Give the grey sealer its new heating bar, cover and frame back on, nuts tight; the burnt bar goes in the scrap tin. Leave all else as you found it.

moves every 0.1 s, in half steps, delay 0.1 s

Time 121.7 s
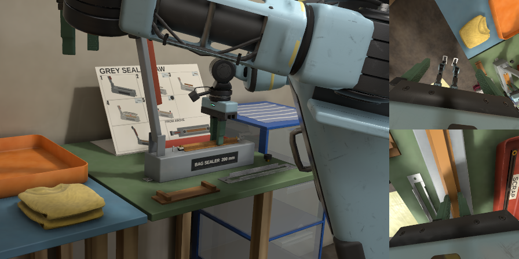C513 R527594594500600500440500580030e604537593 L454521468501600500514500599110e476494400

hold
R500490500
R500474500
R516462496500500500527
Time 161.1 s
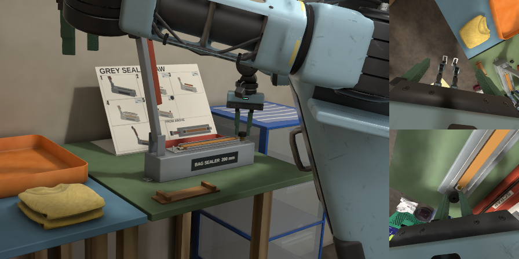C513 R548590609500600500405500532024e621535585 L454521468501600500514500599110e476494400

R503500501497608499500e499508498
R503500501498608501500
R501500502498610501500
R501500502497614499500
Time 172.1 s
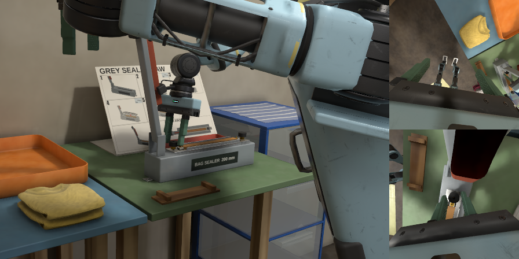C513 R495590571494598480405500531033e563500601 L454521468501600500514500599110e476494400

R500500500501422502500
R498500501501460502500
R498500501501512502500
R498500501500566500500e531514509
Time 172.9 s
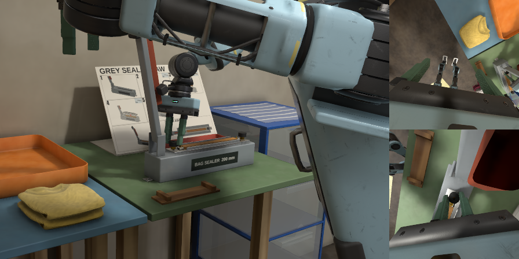C513 R495590571490598483414500551025e567502602 L454521468501600500514500599110e476494400

R500498500497592499500
R500498500497590499500
R500500500497588499500
R500500500496586497500
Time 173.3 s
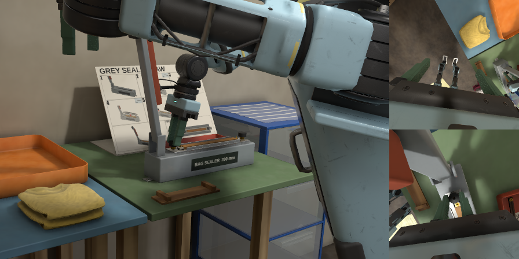C513 R495590571480598494466499594025e570504602 L454520468501600500514500599110e476494400

R502500499496586497500e485496501
R502500499496586497500
R502500499497576499500
R501500497497546499500e485496501
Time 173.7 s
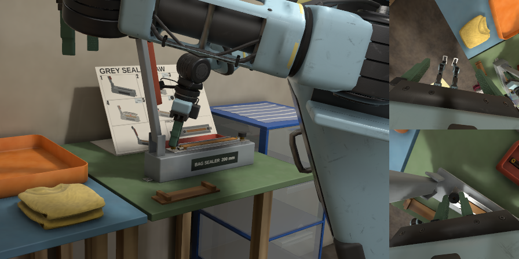C513 R494590572480598507529499596025e565501601 L454521468501600500514500599110e476495400

R501500497497504499510
R501500497498456501508e518506504
R502500499498424501500
R500500500501414502500
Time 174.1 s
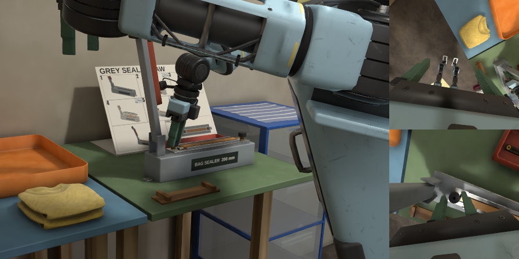C513 R495589571480598504519500598033e568502602 L454520468501600500514500599110e476494400

R501502502501412502500
R498498501501412502500
R498500501500412500500
R500500500501410502500
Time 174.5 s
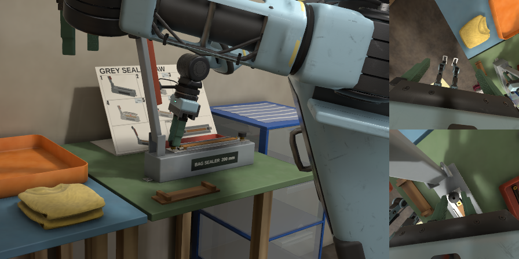C513 R495590571482598490454500589033e569503602 L454521468501600500514500599110e476494400

R500500500501410502500
R500500500501408502500
R500500500503404501500e467486497
R500500500503400501500
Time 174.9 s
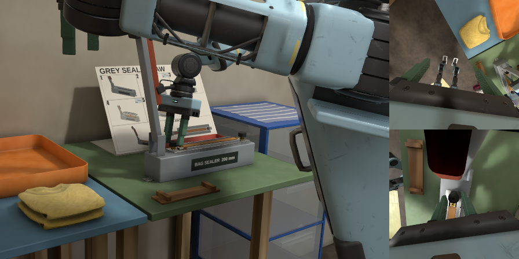C513 R495590571492598481408500540033e564500601 L454521468501600500514500599110e476494400

R499500498501408502485
R497500499499440503500
R500500500500484500500
R496500502500540500500
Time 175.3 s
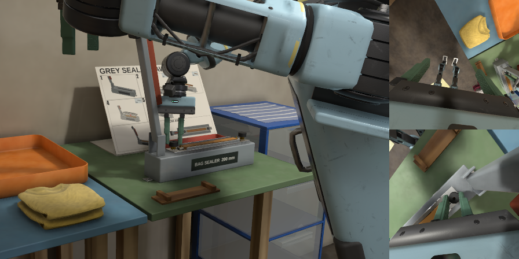C513 R495590571503598479401500486024e558498600 L454520468501600500514500599110e476494400

R496500502500584500500
R499500503500598500500
R499500503500598500500
R499500503499594498500
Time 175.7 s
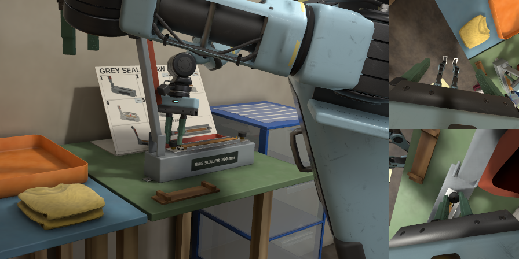C513 R495590571491598481410500543023e566501601 L454521468501600500514500599110e476494400

R499500503497590499500
R501500502497588499500
R500500500498588496500
R500500500498586496500
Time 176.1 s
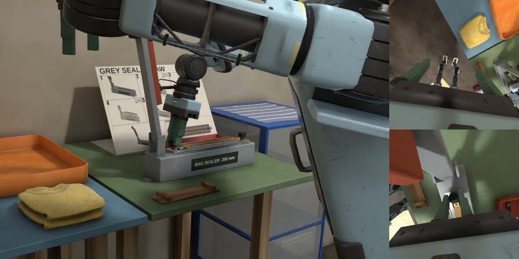C513 R495590571481598492457499590023e569501602 L454521468501600500514500599110e476494400

R502500499497584499500e495508503
R502500499497586499500
R502500499496588497500e476496501
R502500499496568497500
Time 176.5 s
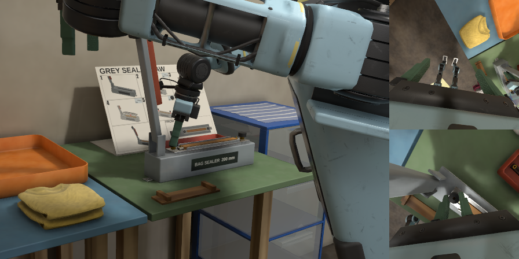C513 R494590572479598505521499598023e565501601 L454521468501600500514500599110e476494400

R501500497497532499500
hold
hold
hold
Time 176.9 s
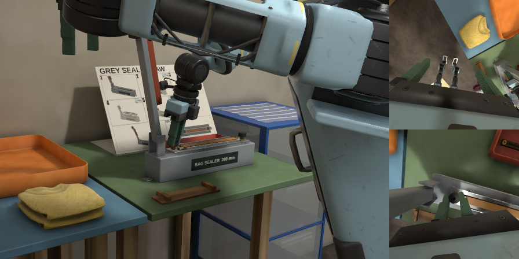C513 R494590572481598510542499591023e564500601 L454521468501600500514500599110e476494400

R501500497498464501510e515502503
R502500499498426501500
R501500502498414501500
R500502500501414502500
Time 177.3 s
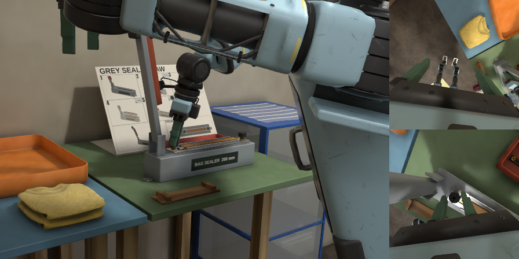C513 R495590571480598500501500600033e568502602 L454521468501600500514500599110e476494400

R497498499501414502500
R498498501501414502500
R500500500501412502500
R500500500501412502500
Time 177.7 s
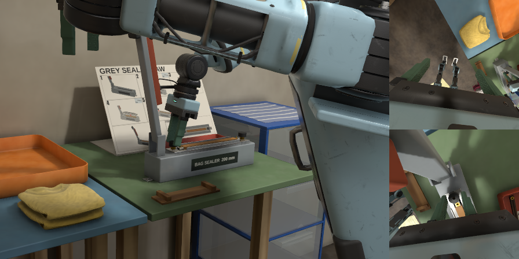C513 R495590571483598487440500580033e569502602 L454521468501600500514500599110e476494400

R500500500501410502500
R500500500503406501500
R498500501503404501500e467494497
R500500500501400502485
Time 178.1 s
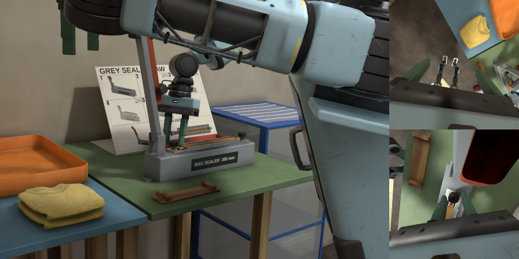C513 R495589571496598480402500522033e562499601 L454521468501600500514500599110e476494400

R500502500500422500500
R497498499501460502500
R498498501501512502500
R498498501500564500500
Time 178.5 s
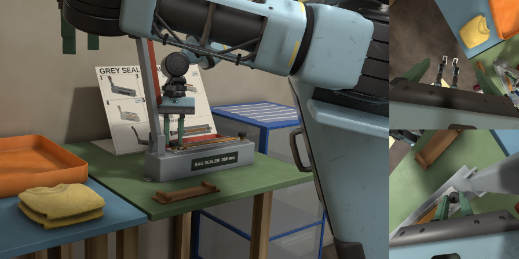C513 R495590571502598479400501492025e559498600 L454521468501600500514500599110e476494400

R498498501500594500500
R498498501500598500500
R498498501497594499500e537520506
R498498501497590499500
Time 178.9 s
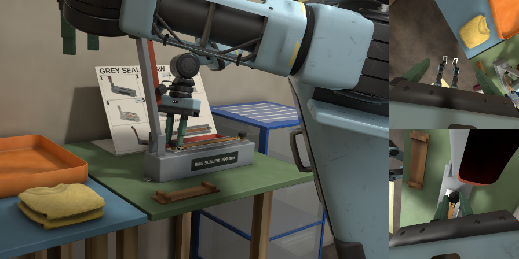C513 R495590571488598483419500558025e567501601 L454521468501600500514500599110e476494400

R498498501499590498500
R500498500499588498500
R500498500497586499500e505506502
R500498500497586499500
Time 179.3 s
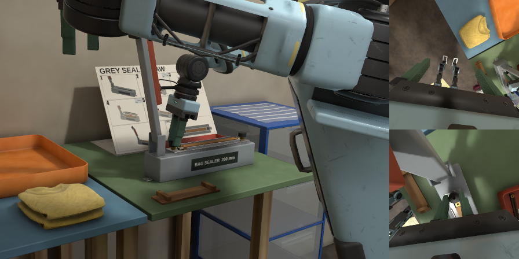C513 R495590571480598495472499596025e569503602 L454521468501600500514500599110e476494400

R500498500496586497500e487500502
R500500500496586497500
R501500497497578499500
R501500497497550499500
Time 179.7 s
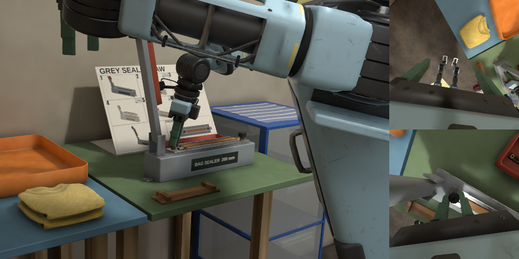C513 R495590572481598508534499594025e565501601 L454520468501600500514500599110e476495400

R501500497497508499510
R501500497498460501508
R500498500499426503500
R501500502499414503500
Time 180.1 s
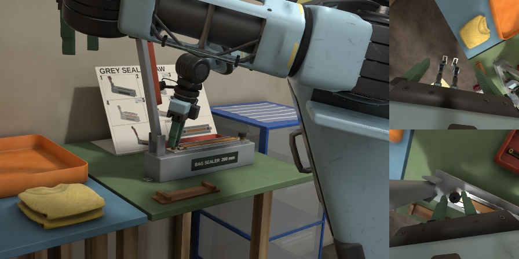C513 R495590571479598503512500599033e568502602 L454521468501600500514500599110e476495400

R500500500500414500500
R500500500502414499500
R498500501501414502500
R500500500501414502500
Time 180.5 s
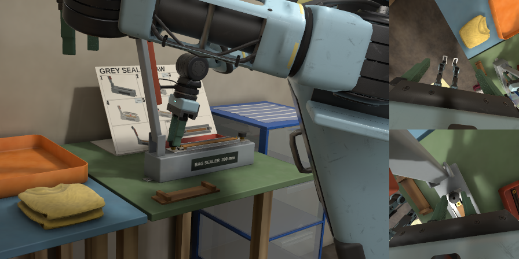C513 R495590571482598489450500586033e569503602 L454521468501600500514500599110e476495400

R500500500501412502500
R500500500501410502500
R500500500501408502500
R500500500501404502500e464492496
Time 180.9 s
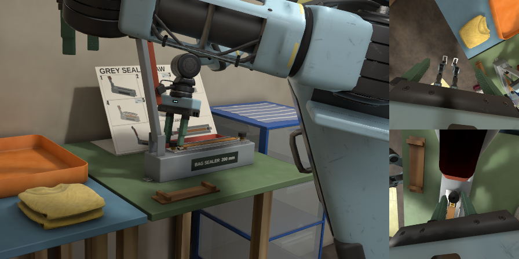C513 R495590571493598480407500536033e564500601 L454521468501600500514500599110e476495400

R500502500501402502485
R500502500501430502500
R499500498500470500500
R497498499500522500500
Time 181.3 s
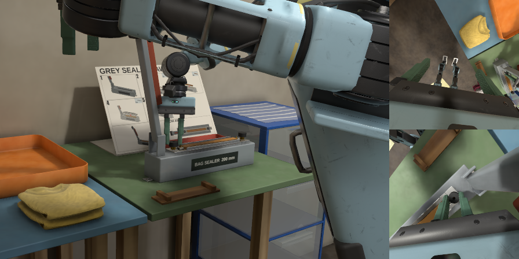C513 R495590571503598479401500486024e558499600 L454521468501600500514500599110e476495400

R498498501500570500500
R498498501500594500500
R498498501500596500500
R498498501499592498500
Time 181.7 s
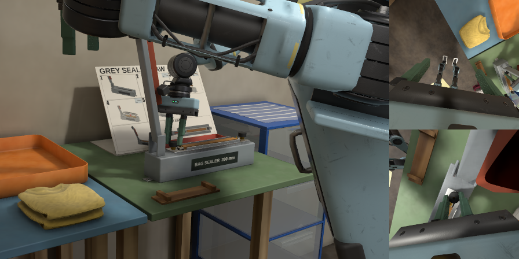C513 R495590571490598482411500545024e566501601 L454521468501600500514500599110e476495400

R498498501499590498500
R498498501497588499500
R500498500497588499500
R500498500497588499500e501502502
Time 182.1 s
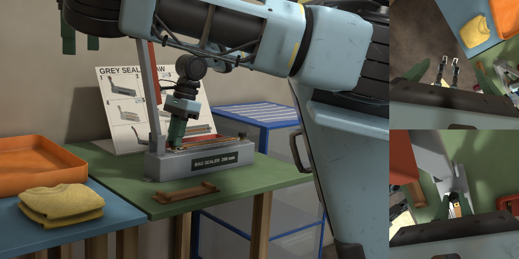C513 R495590571481598492458499591024e569502602 L454521468501600500514500599110e476495400

R500500500496588497500e492500502
R500500500496588497500e486504503
R500500500496590497500
R501500497496578497500
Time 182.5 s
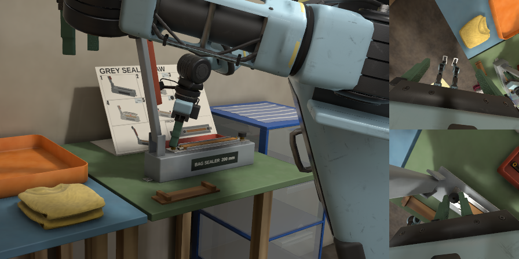C513 R495590572480598506524499597024e566502602 L454521468501600500514500599110e476495400

R501500497497544499500
hold
hold
hold
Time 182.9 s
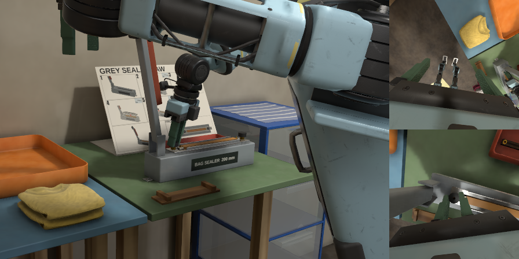C513 R495590572481598510542499591024e564500601 L454521468501600500514500599110e476495400

hold
R499500498498464501510
R500500500498428501500
R501500502500414500500
R500500500500414500500
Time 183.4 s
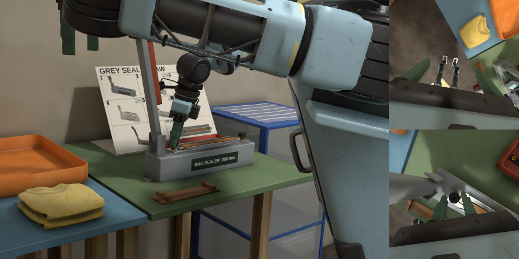C513 R495590571479598500501500600034e568503602 L454521468501600500514500599110e476495400

R500500500501414502500
R500500500501414502500
R500498500501414502500
R498500501501412502500
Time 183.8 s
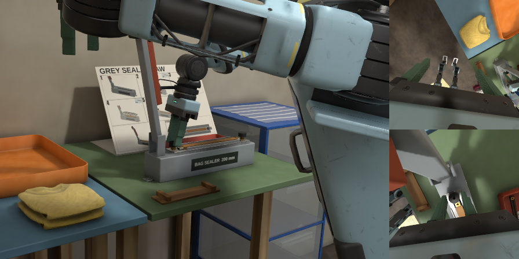C513 R495590571483598487440500580034e569503602 L454521468501600500514500599110e476495400

R498500501501412502500
R500500500503410501500
R500500500503406501500e467492497
R500500500501402502500
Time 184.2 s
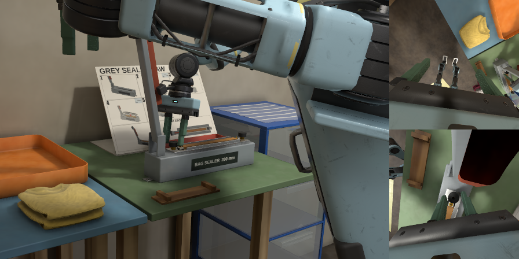C513 R495590571495598480403500523034e563500601 L454521468501600500514500599110e476495400

R500502500500420500485
R499500498500456500500
R497500499501506502500
R498500501500560500500
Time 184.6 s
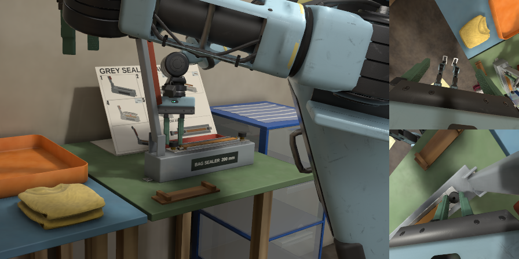C513 R495590571503598479400501491025e559499600 L454521468501600500514500599110e476495400

R498500501500592500500e544520511
R498500501500598500500
R498500501498596501500
R498500501498592501500
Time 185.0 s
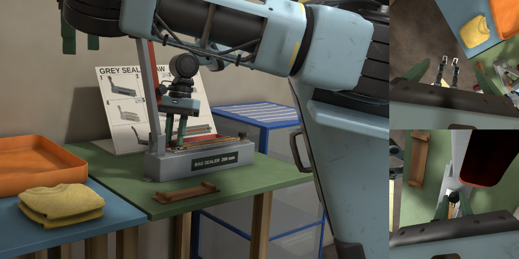C513 R495590571488598483418500557025e567503602 L454521468501600500514500599110e476495400

R498500501497590499500
R500500500497590499500
R500500500497588499500
R500500500496586497500e491496500
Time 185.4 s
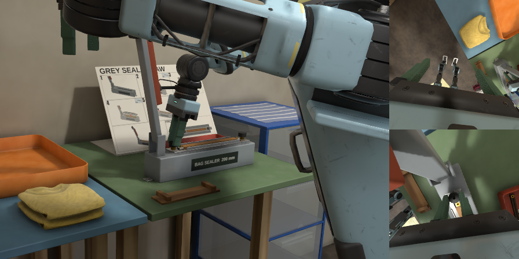C513 R495590571479598495472499596025e570504602 L454521468501600500514500599110e476495400

R500500500496588497500e485496501
R500500500496590497500
R501500497497578499500e475492499
R501500497497548499500
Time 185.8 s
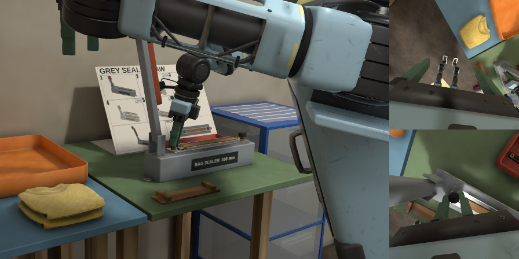C513 R495590572481598508534499594025e565502601 L454521468501600500514500599110e476495400

R501500497498506501510
R499500498498458501508
R500500500500426500500
R501500502501416502500
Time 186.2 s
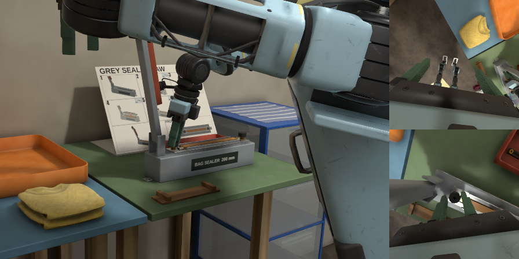C513 R495590571480598503512500599033e568503602 L454521468501600500514500599110e476495400

R500500500501414502500
R500500500500412500500
R498500501500412500500
R498500501501412502500
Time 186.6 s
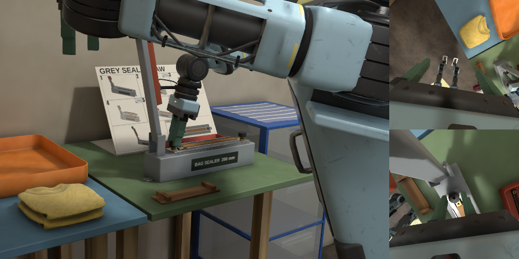C513 R495590571483598489449501586033e570504602 L454521468501600500514500599110e476495400

R500500500501408502500
R500500500501408502500
R500500500501406502500
R500500500501402502500
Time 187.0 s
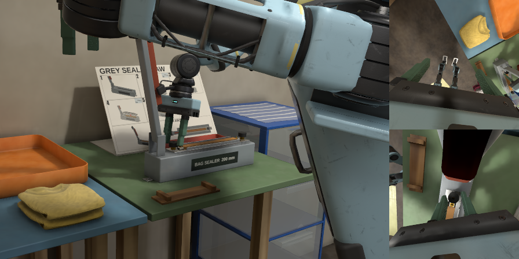C513 R495590571493598480406500533033e564501601 L454521468501600500514500599110e476495400

R500500500501404502485
R499500498501436502500
R499500498501480502500
R497500499500536500500
